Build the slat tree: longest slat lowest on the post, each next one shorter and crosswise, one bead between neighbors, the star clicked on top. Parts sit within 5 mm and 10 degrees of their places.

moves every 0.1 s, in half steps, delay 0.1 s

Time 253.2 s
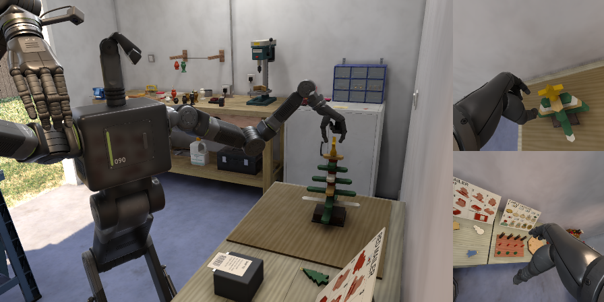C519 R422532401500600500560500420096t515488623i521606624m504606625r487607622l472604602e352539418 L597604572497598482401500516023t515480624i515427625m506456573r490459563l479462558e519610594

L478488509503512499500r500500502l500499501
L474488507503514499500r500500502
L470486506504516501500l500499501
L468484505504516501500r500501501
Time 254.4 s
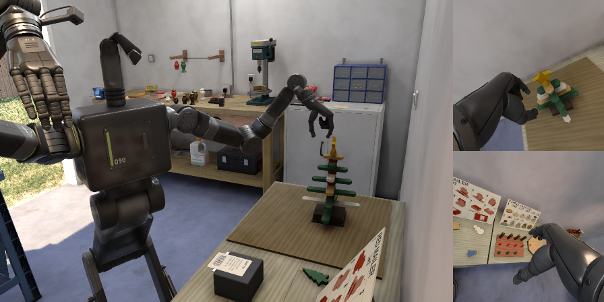C519 R422532400500600500560500420096t515488623i521606624m504606625r487607622l472604602e352539419 L586600575495599487406499534023t515480624i515427625m506456574r490460566l478461559e517609599

hold
hold
hold
hold
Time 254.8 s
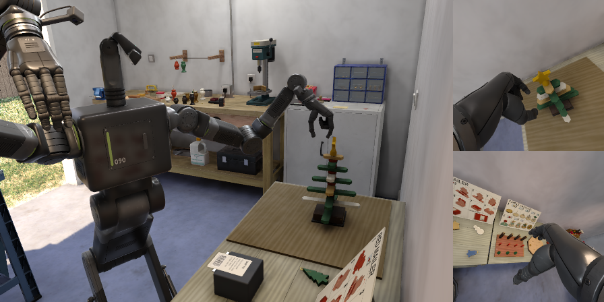C519 R422532400500600500560500420096t515488623i521606624m504606625r487607622l472604602e352539418 L586600575494599487406499534023t515480624i515427625m506456574r490460566l478461559e517610599

hold
hold
hold
hold
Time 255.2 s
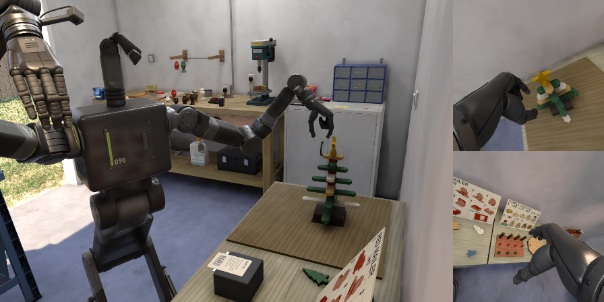C519 R422532400500600500560500420096t515488623i521606624m504606625r487607622l472604602e352539418 L586600575494599487406499534023t515480624i515427625m506456574r490460566l478461559e517610599

done
